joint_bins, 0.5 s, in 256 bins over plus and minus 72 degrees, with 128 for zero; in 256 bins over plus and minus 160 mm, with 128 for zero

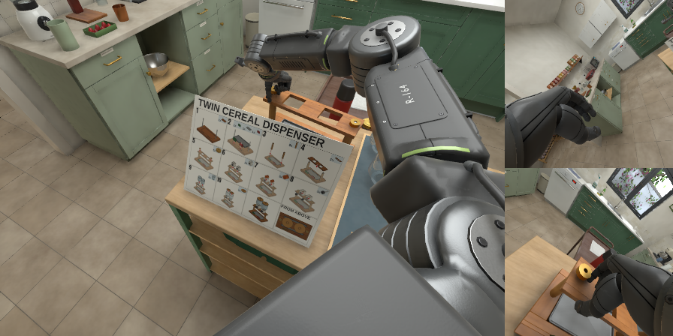R joints 99 45 -122 65 68 -72 100, 627 -451 183, 0 0 -100, 33 -95 0, 23, tips 12 15 104, 11 65 105, 5 36 62, -8 34 55, -18 33 50. L joints 115 73 -92 96 102 -52 -9, 571 329 456, 36 -11 -93, -79 50 -36, 16, tips 13 -25 105, 20 -53 105, 5 -54 106, -8 -34 55, -18 -33 50. Torso joints 850. Base. Head -33 52. Camera 117 -42 633, 52 -33 -79, -54 -84 0

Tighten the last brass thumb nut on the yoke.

125 122 130 119 130 128 125 61 128 128 128 129 128 128 128 128 128 128 128 128 128 128 128 128 128 128 128 128 128 128 53 128 128 128 128 128 128 128 128 128 128 128 128 128 128 128 128 128 128 128 128 128
